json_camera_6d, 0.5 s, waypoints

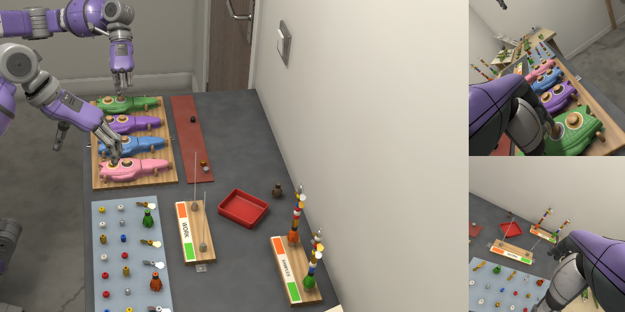R -288 -14 1207, -6 76 65, 100 9 -2, 96, tips 15 -12 123, 21 106 124, 4 106 125, -13 107 122. L -327 -185 1757, -3 85 53, -21 -53 83, 0, tips 21 -44 80, 18 -46 124, 6 -43 75, -10 -40 66. Base. Camera 1088, 6 -76 -65
{"right": {"position": [-0.288, -0.014, 1.207], "rotation": [0.068, -0.643, 0.763, 0.996, 0.086, -0.016], "gripper": 0.096, "thumb": [0.015, -0.012, 0.123], "index": [0.021, 0.106, 0.124], "middle": [0.004, 0.106, 0.125], "ring": [-0.013, 0.107, 0.122]}, "left": {"position": [-0.327, -0.185, 1.757], "rotation": [-0.978, 0.082, -0.191, -0.205, -0.526, 0.825], "gripper": 0.000, "thumb": [0.021, -0.044, 0.080], "index": [0.018, -0.046, 0.124], "middle": [0.006, -0.043, 0.075], "ring": [-0.010, -0.040, 0.066]}, "base": [0.000, 0.000, 0.000]}

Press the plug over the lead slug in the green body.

{"right": {"position": [-0.289, -0.015, 1.207], "rotation": [0.068, -0.644, 0.762, 0.996, 0.086, -0.016], "gripper": 0.096, "thumb": [0.015, -0.012, 0.123], "index": [0.021, 0.106, 0.124], "middle": [0.004, 0.106, 0.125], "ring": [-0.013, 0.107, 0.122]}, "left": {"position": [-0.327, -0.159, 1.782], "rotation": [-0.978, 0.087, -0.188, -0.205, -0.532, 0.821], "gripper": 0.000, "thumb": [0.021, -0.044, 0.080], "index": [0.017, -0.047, 0.124], "middle": [0.006, -0.043, 0.075], "ring": [-0.010, -0.040, 0.066]}, "base": [0.000, 0.000, 0.000]}
